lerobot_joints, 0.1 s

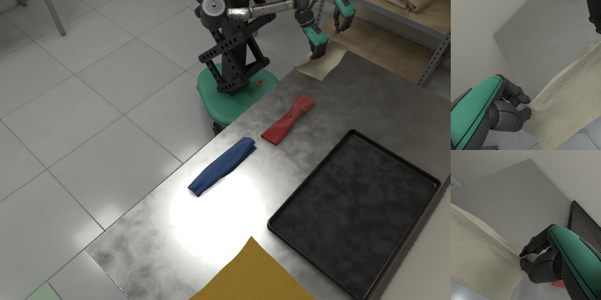R joints 60 46 -70 109 36 -71 56, 516 -121 95, -2 -1 -100, 99 11 -2, 0, tips 15 48 121, 20 57 126, 4 55 125, -13 51 122, -28 52 109. L joints 38 30 -45 110 22 -84 44, 499 82 98, -3 -1 -100, -99 10 3, 0, tips 15 -49 121, 22 -57 126, 4 -53 124, -13 -50 121, -28 -51 109. Torso joints 291. Base. Camera 1024 -1214 1042, -39 42 -82, 73 68 0
{"right_j1.pos": 59.6, "right_j2.pos": 45.9, "right_j3.pos": -69.6, "right_j4.pos": 109.0, "right_j5.pos": 36.4, "right_j6.pos": -70.8, "right_j7.pos": 56.5, "right_grip.pos": 0, "right_thumb_x.pos": 14.7, "right_thumb_y.pos": 47.8, "right_thumb_z.pos": 120.8, "right_index_x.pos": 19.5, "right_index_y.pos": 57.5, "right_index_z.pos": 125.6, "right_middle_x.pos": 4.2, "right_middle_y.pos": 55.2, "right_middle_z.pos": 124.6, "right_ring_x.pos": -12.7, "right_ring_y.pos": 50.7, "right_ring_z.pos": 121.8, "right_little_x.pos": -27.9, "right_little_y.pos": 52.4, "right_little_z.pos": 109.5, "left_j1.pos": 38.1, "left_j2.pos": 30.0, "left_j3.pos": -45.2, "left_j4.pos": 110.5, "left_j5.pos": 22.5, "left_j6.pos": -84.3, "left_j7.pos": 44.2, "left_grip.pos": 0, "left_thumb_x.pos": 14.6, "left_thumb_y.pos": -49.1, "left_thumb_z.pos": 121.0, "left_index_x.pos": 21.5, "left_index_y.pos": -57.0, "left_index_z.pos": 125.9, "left_middle_x.pos": 3.9, "left_middle_y.pos": -53.5, "left_middle_z.pos": 124.3, "left_ring_x.pos": -12.8, "left_ring_y.pos": -49.5, "left_ring_z.pos": 121.3, "left_little_x.pos": -27.8, "left_little_y.pos": -51.4, "left_little_z.pos": 108.9, "t1.pos": 290.5, "forward.pos": 0.0, "left.pos": 0.0, "turn_left.pos": 0.0}

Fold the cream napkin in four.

{"right_j1.pos": 60.1, "right_j2.pos": 43.2, "right_j3.pos": -69.6, "right_j4.pos": 103.2, "right_j5.pos": 39.5, "right_j6.pos": -70.1, "right_j7.pos": 53.3, "right_grip.pos": 0, "right_thumb_x.pos": 18.4, "right_thumb_y.pos": 64.0, "right_thumb_z.pos": 112.7, "right_index_x.pos": 19.5, "right_index_y.pos": 40.8, "right_index_z.pos": 118.5, "right_middle_x.pos": 4.2, "right_middle_y.pos": 50.0, "right_middle_z.pos": 121.8, "right_ring_x.pos": -12.7, "right_ring_y.pos": 51.1, "right_ring_z.pos": 121.8, "right_little_x.pos": -27.8, "right_little_y.pos": 52.3, "right_little_z.pos": 109.5, "left_j1.pos": 39.9, "left_j2.pos": 27.9, "left_j3.pos": -45.3, "left_j4.pos": 104.6, "left_j5.pos": 24.6, "left_j6.pos": -83.8, "left_j7.pos": 42.0, "left_grip.pos": 0, "left_thumb_x.pos": 18.5, "left_thumb_y.pos": -66.3, "left_thumb_z.pos": 112.2, "left_index_x.pos": 19.8, "left_index_y.pos": -40.3, "left_index_z.pos": 118.7, "left_middle_x.pos": 4.9, "left_middle_y.pos": -48.6, "left_middle_z.pos": 121.4, "left_ring_x.pos": -12.8, "left_ring_y.pos": -50.2, "left_ring_z.pos": 121.2, "left_little_x.pos": -27.7, "left_little_y.pos": -51.3, "left_little_z.pos": 108.9, "t1.pos": 290.5, "forward.pos": 0.0, "left.pos": 0.0, "turn_left.pos": 0.0}
